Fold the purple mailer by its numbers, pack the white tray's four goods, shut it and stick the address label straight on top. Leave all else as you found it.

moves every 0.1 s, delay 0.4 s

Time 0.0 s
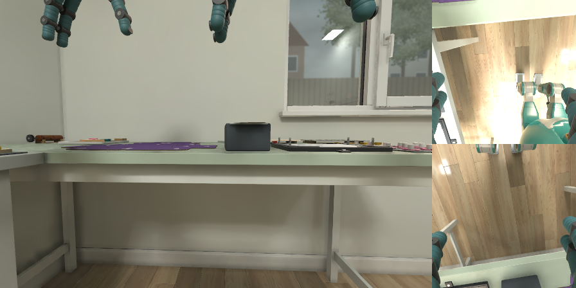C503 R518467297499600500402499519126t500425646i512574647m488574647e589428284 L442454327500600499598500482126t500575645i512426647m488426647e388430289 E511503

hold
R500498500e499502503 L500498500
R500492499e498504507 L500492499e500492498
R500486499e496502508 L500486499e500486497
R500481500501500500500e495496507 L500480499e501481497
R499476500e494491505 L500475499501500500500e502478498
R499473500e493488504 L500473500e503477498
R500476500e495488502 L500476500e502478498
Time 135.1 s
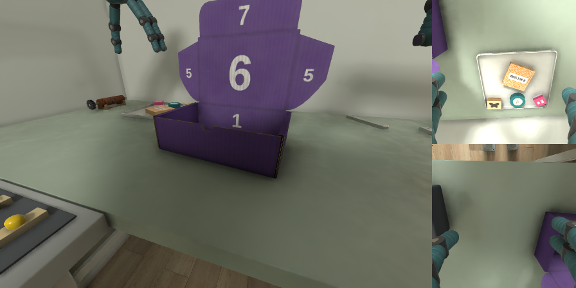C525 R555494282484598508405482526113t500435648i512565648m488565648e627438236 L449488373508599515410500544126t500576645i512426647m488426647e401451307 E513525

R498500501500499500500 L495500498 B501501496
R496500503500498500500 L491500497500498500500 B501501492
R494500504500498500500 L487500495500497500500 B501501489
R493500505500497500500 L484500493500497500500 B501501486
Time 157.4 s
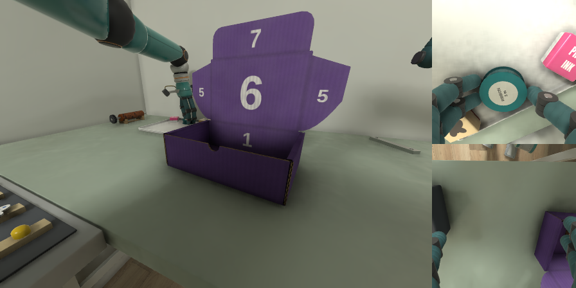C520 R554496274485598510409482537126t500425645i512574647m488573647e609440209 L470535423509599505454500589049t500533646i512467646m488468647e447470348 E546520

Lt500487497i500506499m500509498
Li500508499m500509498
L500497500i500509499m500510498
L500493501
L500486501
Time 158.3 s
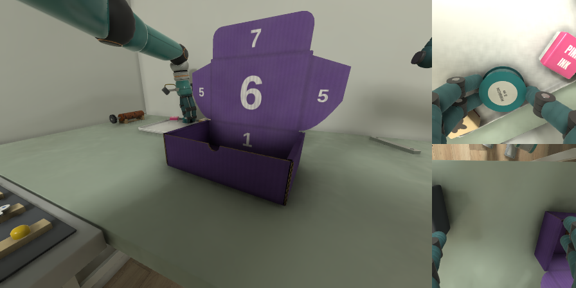C520 R554496274485598510409482537126t500425645i512574647m488573647e609440209 L470533423509599505454500589045t500531645i512469647m488469647e447470348 E546520

L500496500
hold
hold
L503492490500498500500
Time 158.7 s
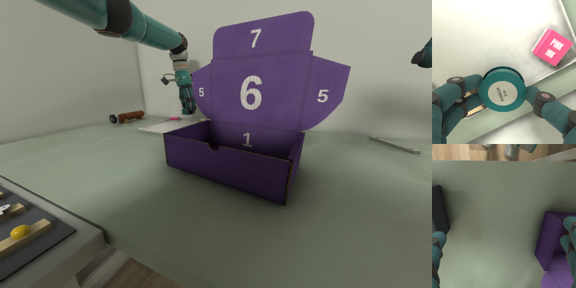C520 R554496274485598510409482537126t500425645i512574647m488573647e609440209 L470524423509599505454500589045t500531645i512469647m488469647e446466348 E546520

L505484479500496500500e462482492
L503478469500495500500e457474489
L503476462499494500500e460474485
L501476456499493499500e459475481
L497481452499492499500
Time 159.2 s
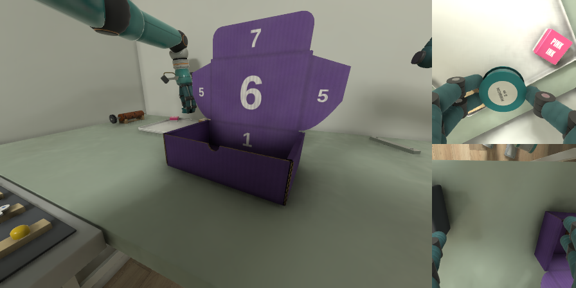C520 R554496274485598510409482537126t500425645i512574647m488573647e609440209 L471522421509599505453500588045t500531645i512469647m488469647e443464347 E546520

L490487449499492500500
L486492448500492500500
L488497448499492500500
L494500447499492499500
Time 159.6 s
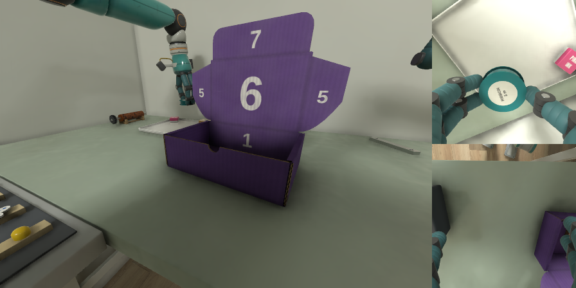C520 R554496274485598510409482537126t500425645i512574647m488573647e609440209 L472513405508599506445500583045t500531645i512469647m488469647e424453340 E546520

L505501449499493499500
L516502451499493500500
L527503455499493500500
L535504460499494500500
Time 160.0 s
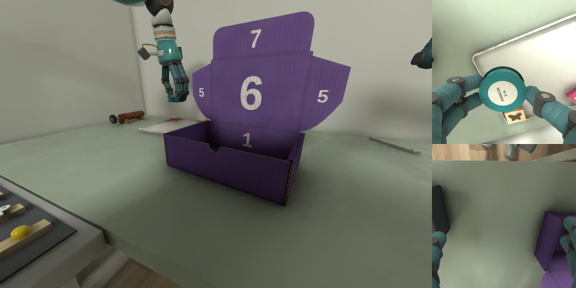C520 R554496274485598510409482537126t500425645i512574647m488573647e609440209 L467509382507599507435499576045t500531645i512469647m488469647e408442328 E546520

L539504462499494500500
L539504462499494500500
L539504462500494499500
L538504463500493499500
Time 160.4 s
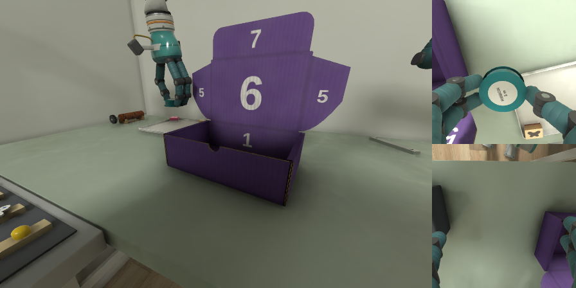C520 R554496274485598510409482537126t500425645i512574647m488573647e609440209 L473510361507599508427500568045t500531645i512469647m488469647e404437322 E546520

L538505463499493500500e538521528
L537508465499494500500
L528520474500496500500
L515534485
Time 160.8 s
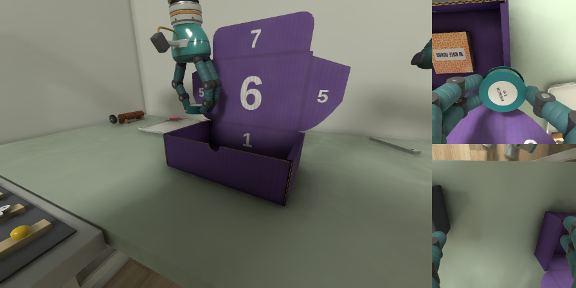C520 R554496274485598510409482537126t500425645i512574647m488573647e609440209 L490511343506599508421500561045t500531645i512469647m488469647e413444332 E546520

L506536493499499499500
L501530498
L500522500500499500500
L500514500
